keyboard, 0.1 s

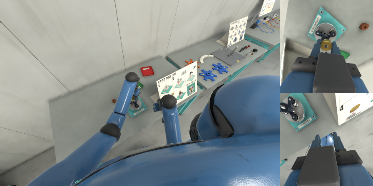R 129 661 318, -6 96 29, 98 0 20, 44. L -48 677 415, 0 100 0, -83 0 56, 37. Base. Camera 820, 0 83 56, 100 0 0

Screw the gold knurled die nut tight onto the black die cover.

L> d1 f1 w1 x10
